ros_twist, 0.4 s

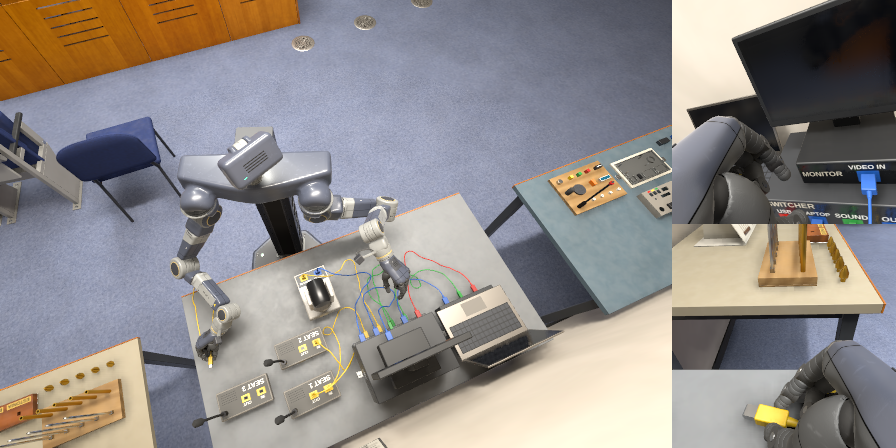R 574 -240 14, 61 5 -79, 7 -100 0, 3, tips 15 35 124, 16 61 125, 6 44 70, -10 40 62, -21 40 56. L 412 471 315, 47 2 -88, -61 -72 -34, 16, tips 15 -25 124, 16 -69 125, 6 -43 74, -10 -40 66, -22 -39 59. Base. Camera 687 261 1477, -43 2 -90, 4 100 0

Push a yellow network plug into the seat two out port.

right_twist: {linear: {x: -0.001, y: 0.001, z: 0.035}, angular: {x: 0.00, y: 0.00, z: 0.00}}
right_gripper: {position: 0.000}
right_thumb: {thumb_x: 0.000, thumb_y: 0.000, thumb_z: 0.000}
right_index: {index_x: 0.000, index_y: 0.000, index_z: 0.000}
right_middle: {middle_x: 0.000, middle_y: 0.000, middle_z: -0.008}
right_ring: {ring_x: 0.000, ring_y: 0.001, ring_z: -0.007}
right_little: {little_x: -0.001, little_y: 0.000, little_z: -0.005}
left_twist: {linear: {x: 0.000, y: 0.000, z: 0.000}, angular: {x: 0.00, y: 0.00, z: 0.00}}
left_gripper: {position: 0.017}
left_thumb: {thumb_x: 0.000, thumb_y: 0.000, thumb_z: 0.000}
left_index: {index_x: 0.000, index_y: 0.000, index_z: 0.000}
left_middle: {middle_x: 0.000, middle_y: 0.000, middle_z: 0.000}
left_ring: {ring_x: 0.000, ring_y: 0.000, ring_z: 0.000}
left_little: {little_x: 0.000, little_y: 0.000, little_z: 0.000}
cmd_vel: {linear: {x: 0.000, y: 0.000}, angular: {z: 0.000}}
